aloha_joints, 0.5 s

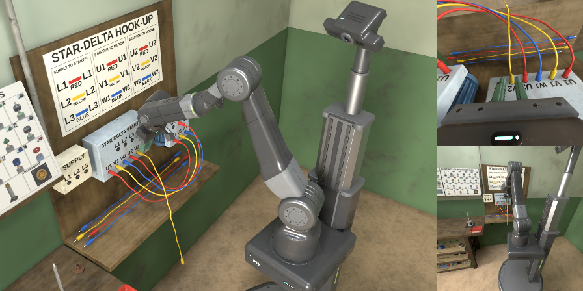R joints 72 36 77 -4 44 13, 175 -606 999, 7 -37 -93, 99 13 3, 19. Torso joints 437. Base. Camera 939 465 1903, -60 -56 -57, -68 73 0
[1.261, 0.634, 1.350, -0.064, 0.772, 0.222, 0.18, 0.437, 0.000, 0.000, 0.000]

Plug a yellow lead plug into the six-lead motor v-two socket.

[1.371, 0.428, 1.599, 0.202, 0.837, 0.242, 0.28, 0.437, 0.000, 0.000, 0.000]
